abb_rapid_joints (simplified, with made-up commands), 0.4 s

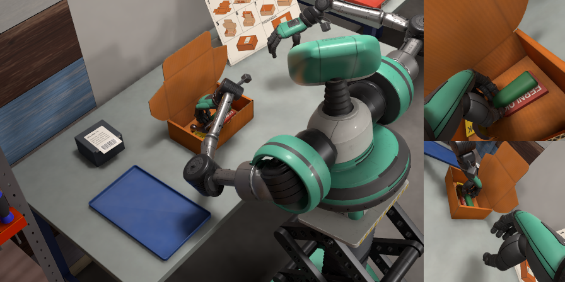R joints 38 91 -26 104 125 -55 -48, 493 -350 960, 13 15 -98, 63 75 20, 41, tips 15 19 125, 21 75 125, 4 75 126, -12 76 121, -27 76 109. L joints 69 10 -69 86 23 -86 65, 571 -56 818, 0 2 -100, -100 -1 0, 23, tips 17 -27 125, 22 -67 126, 4 -62 124, -12 -58 119, -28 -61 109. Torso joints 200. Base. Camera -451 953 2140, 51 -50 -70, -74 -67 -6
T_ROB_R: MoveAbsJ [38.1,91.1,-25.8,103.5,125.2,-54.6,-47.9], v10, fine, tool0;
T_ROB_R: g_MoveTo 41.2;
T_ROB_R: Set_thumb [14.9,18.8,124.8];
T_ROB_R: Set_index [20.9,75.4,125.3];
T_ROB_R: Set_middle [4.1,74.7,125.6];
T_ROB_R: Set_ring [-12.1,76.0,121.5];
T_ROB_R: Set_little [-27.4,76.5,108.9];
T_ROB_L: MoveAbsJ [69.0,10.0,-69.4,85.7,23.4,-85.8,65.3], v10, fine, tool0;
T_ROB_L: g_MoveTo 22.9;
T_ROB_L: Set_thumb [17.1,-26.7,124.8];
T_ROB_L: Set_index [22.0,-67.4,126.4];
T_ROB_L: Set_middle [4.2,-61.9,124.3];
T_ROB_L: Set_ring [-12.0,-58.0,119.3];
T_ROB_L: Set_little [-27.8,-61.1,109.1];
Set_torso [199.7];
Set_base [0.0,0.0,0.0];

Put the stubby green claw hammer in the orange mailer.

T_ROB_R: MoveAbsJ [42.9,85.2,-21.7,111.7,105.4,-54.9,-20.0], v150, fine, tool0;
T_ROB_R: g_MoveTo 35.7;
T_ROB_R: Set_thumb [14.9,23.7,123.7];
T_ROB_R: Set_index [20.9,72.8,125.3];
T_ROB_R: Set_middle [4.1,71.9,125.6];
T_ROB_R: Set_ring [-12.1,72.3,121.4];
T_ROB_R: Set_little [-27.5,76.0,109.0];
T_ROB_L: MoveAbsJ [72.4,10.3,-65.0,89.0,27.1,-91.2,62.6], v150, fine, tool0;
T_ROB_L: g_MoveTo 34.1;
T_ROB_L: Set_thumb [16.9,-19.4,123.7];
T_ROB_L: Set_index [22.5,-74.6,125.3];
T_ROB_L: Set_middle [4.2,-71.2,124.1];
T_ROB_L: Set_ring [-12.0,-68.8,120.5];
T_ROB_L: Set_little [-27.8,-72.8,109.1];
